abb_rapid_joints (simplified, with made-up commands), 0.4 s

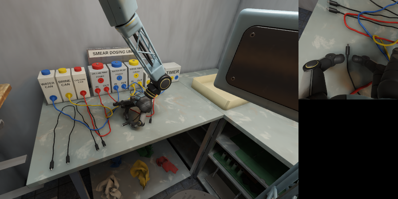R joints -23 88 -31 110 -58 -72 80, 571 83 812, 18 58 -80, 98 -10 15, 19, tips 0 -22 157, 30 125 157, 0 20 160, -30 124 158. Torso joints 800. Camera 119 391 1332, 59 -58 -56, -67 -74 7
MoveAbsJ [-23.1,87.9,-30.8,110.4,-58.5,-72.0,80.0], v10, fine, tool0;
g_MoveTo 18.6;
Set_thumb [0.0,-22.0,157.4];
Set_index [30.3,124.9,156.8];
Set_middle [0.0,20.0,160.0];
Set_ring [-30.3,123.8,157.9];
Set_torso [800.1];

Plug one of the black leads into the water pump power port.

MoveAbsJ [-23.1,88.3,-30.6,108.3,-61.3,-71.6,82.2], v30, fine, tool0;
g_MoveTo 18.1;
Set_thumb [0.0,-21.2,157.7];
Set_index [30.3,125.0,157.1];
Set_middle [0.0,20.1,159.9];
Set_ring [-30.3,124.3,157.6];
Set_torso [798.8];
